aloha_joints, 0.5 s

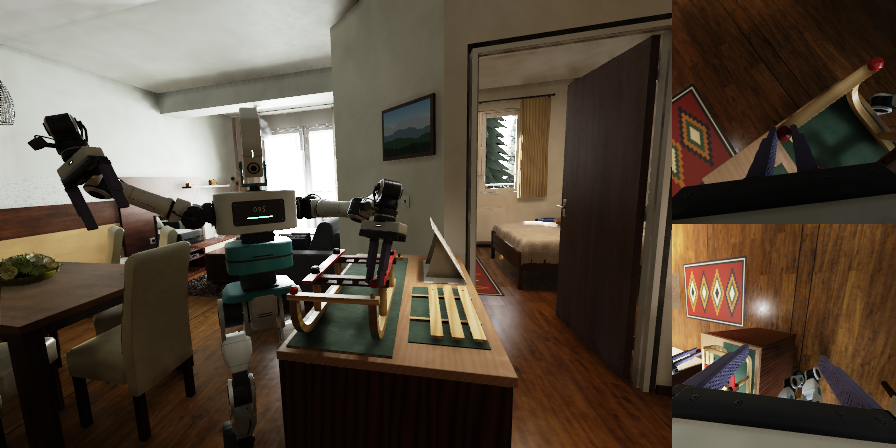R joints -5 115 32 80 -49 100 -129, 407 -435 445, 26 32 -91, -60 -69 -42, 128. L joints 88 23 -60 41 -99 95 131, 660 222 224, 13 -29 -95, -91 -41 0, 25. Torso joints 388. Base. Camera 1387 -187 504, -92 38 -14, 39 92 -5
[1.530, 0.405, -1.053, 0.716, -1.731, 1.660, 2.284, 0.20, -0.082, 2.006, 0.557, 1.395, -0.858, 1.754, -2.255, 1.00, 0.388, 0.000, 0.000, 0.000]

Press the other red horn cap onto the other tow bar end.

[1.492, 0.411, -1.062, 0.753, -1.738, 1.628, 2.303, 0.00, -0.082, 2.006, 0.557, 1.395, -0.858, 1.754, -2.255, 1.00, 0.388, 0.000, 0.000, 0.000]
